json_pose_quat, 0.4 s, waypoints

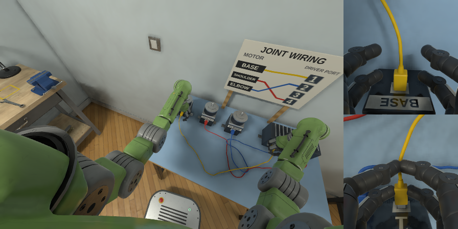R 510 -462 57, 0 0 -100, 16 99 0, 0, tips 19 -5 143, 18 5 143, -18 13 145, -18 -14 146. L 609 97 57, 1 -1 -100, 14 99 -1, 46, tips 19 31 147, 18 -31 147, -18 -31 147, -18 31 147. Base. Camera 104 18 768, 57 16 -81, 26 -96 0
{"right": {"position": [0.510, -0.462, 0.057], "rotation": [0.002, 0.082, 0.997, 0.001], "gripper": 0.000, "thumb": [0.019, -0.005, 0.143], "index": [0.018, 0.005, 0.143], "middle": [-0.018, 0.013, 0.145], "ring": [-0.018, -0.014, 0.146]}, "left": {"position": [0.609, 0.097, 0.057], "rotation": [0.003, 0.071, 0.997, -0.006], "gripper": 0.046, "thumb": [0.019, 0.031, 0.147], "index": [0.018, -0.031, 0.147], "middle": [-0.018, -0.031, 0.147], "ring": [-0.018, 0.031, 0.147]}, "base": [0.000, 0.000, 0.000]}

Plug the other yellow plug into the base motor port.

{"right": {"position": [0.515, -0.462, 0.057], "rotation": [0.004, 0.082, 0.997, 0.000], "thumb": [0.018, 0.015, 0.130], "index": [0.018, -0.025, 0.123], "middle": [-0.018, -0.024, 0.122], "ring": [-0.018, 0.025, 0.122]}, "left": {"position": [0.610, 0.096, 0.056], "thumb": [0.019, 0.032, 0.147], "ring": [-0.018, 0.032, 0.147]}, "base": [0.000, 0.000, 0.001]}
